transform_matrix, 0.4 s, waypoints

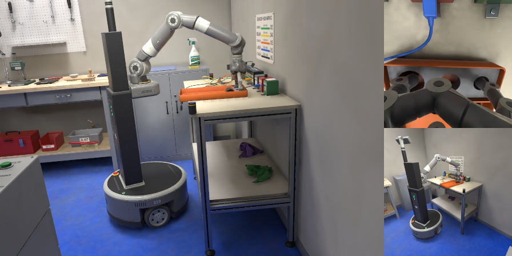R 557 -422 892, -2 -6 -100, -37 -92 7, 113, tips 0 -70 174, 30 -49 55, 0 66 178, -30 -50 52. Base. Camera -406 -2128 1274, 33 89 -30, 93 -37 -8
matrix: 0.927 -0.375 -0.024 0.557 -0.375 -0.925 -0.065 -0.422 0.002 0.069 -0.998 0.892; gripper: 0.113; thumb: 0.000 -0.070 0.174; index: 0.030 -0.049 0.055; middle: 0.000 0.066 0.178; ring: -0.030 -0.050 0.052
base: 0.000 0.000 0.000

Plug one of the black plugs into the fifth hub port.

matrix: 0.950 -0.312 -0.027 0.557 -0.313 -0.947 -0.071 -0.417 -0.003 0.075 -0.997 0.892; gripper: 0.112; thumb: 0.000 -0.067 0.173; index: 0.030 -0.010 0.027; ring: -0.030 -0.007 0.024
